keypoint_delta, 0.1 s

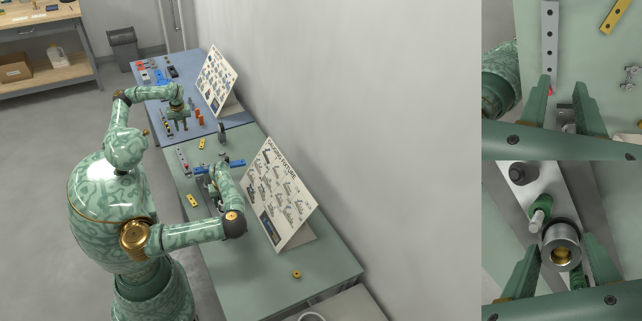R -98 1176 889, 0 100 -1, 98 0 22, 48. L -310 1040 1253, 0 100 -1, 98 0 22, 27. Base. Camera 1252, -1 71 70, 100 2 0

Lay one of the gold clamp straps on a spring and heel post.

R500493500500500500499499500 L503500488499501502499501501 B500500500
